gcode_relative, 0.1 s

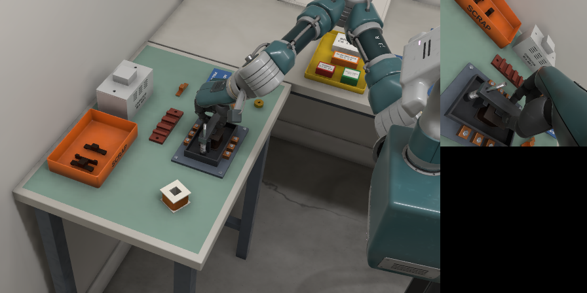R 465 -221 79, -3 -20 -98, 99 -16 0, 6, tips 15 31 124, 15 61 125, 6 44 64, -10 42 57, -22 41 51. Base. Camera 294 740 977, 11 -70 -71, -97 -22 7

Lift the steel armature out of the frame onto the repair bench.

G91 G1 X0.1 Y0.0 Z10.3 A0.0 B0.0 C0.0 S0.0
